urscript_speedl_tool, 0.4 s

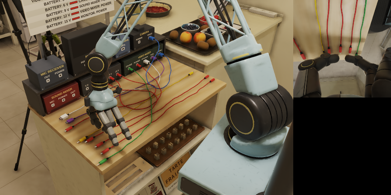R -178 753 836, -4 98 -17, 69 -10 -71, 15, tips 0 -20 158, 30 125 157, 0 18 160, -30 124 157. Camera 832, 0 59 81, 100 0 0

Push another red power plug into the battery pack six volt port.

speedl(in_tool([0.023, -0.011, 0.129, 0.01, 0.00, 0.02]), a=5)
rq_move(230)
set_thumb([0.000, 0.000, 0.000])
set_index([0.000, 0.000, 0.000])
set_middle([0.000, 0.000, 0.000])
set_ring([0.000, 0.000, 0.000])
